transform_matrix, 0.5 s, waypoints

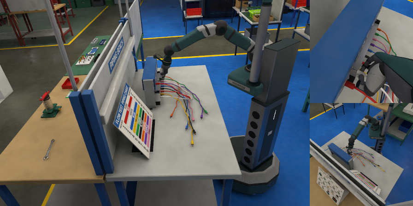R 401 593 171, -28 63 -73, 58 -49 -65, 1, tips 15 36 105, 19 58 108, 6 45 63. Base. Camera -842 1355 964, 72 -41 -55, -54 -84 -9
matrix: 0.763 0.584 -0.279 0.401 0.605 -0.492 0.626 0.593 0.228 -0.646 -0.728 0.171; gripper: 0.001; thumb: 0.015 0.036 0.105; index: 0.019 0.058 0.108; middle: 0.006 0.045 0.063
base: 0.000 0.000 0.000

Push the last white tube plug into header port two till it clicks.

matrix: 0.762 0.585 -0.278 0.401 0.605 -0.490 0.628 0.593 0.231 -0.646 -0.727 0.171; gripper: 0.000; thumb: 0.021 0.055 0.094; index: 0.023 0.039 0.095; middle: 0.007 0.045 0.062
